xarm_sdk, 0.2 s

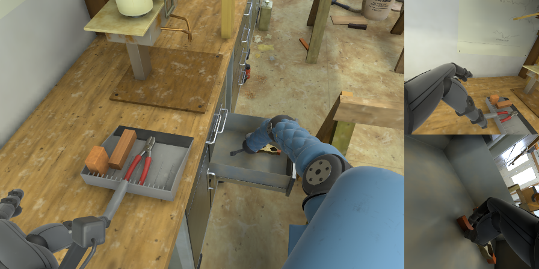R 283 -772 472, -27 -15 -95, 24 -97 9, 8, tips 17 31 123, 24 55 125, 6 55 124, -13 48 118. L 519 13 1260, 14 -72 -68, -99 -6 -15, 96, tips 17 13 122, 29 -106 124, 6 -107 125, -18 -107 121. Camera 280 135 1616, 18 -63 -76, -97 -23 -4
right.set_servo_cartesian([283.3, -772.3, 472.0, 174.7, 17.2, 12.4])
right.set_gripper_position(68)
right.move_thumb(16.9, 30.8, 123.4)
right.move_index(24.2, 55.3, 124.9)
right.move_middle(5.6, 54.6, 124.4)
right.move_ring(-12.7, 48.2, 117.8)
left.set_servo_cartesian([518.7, 13.3, 1259.8, -167.9, -45.8, -95.3])
left.set_gripper_position(850)
left.move_thumb(16.8, 12.6, 122.0)
left.move_index(29.1, -105.9, 123.5)
left.move_middle(5.6, -106.9, 124.6)
left.move_ring(-18.0, -107.0, 121.0)

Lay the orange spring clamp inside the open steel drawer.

right.set_servo_cartesian([283.2, -771.6, 471.4, 174.8, 16.5, 12.5])
right.set_gripper_position(80)
right.move_thumb(16.9, 30.1, 123.2)
right.move_index(24.2, 55.9, 124.7)
right.move_middle(5.6, 55.1, 124.1)
right.move_ring(-12.7, 49.1, 117.5)
left.set_servo_cartesian([518.7, 11.8, 1260.2, -167.8, -45.8, -95.4])
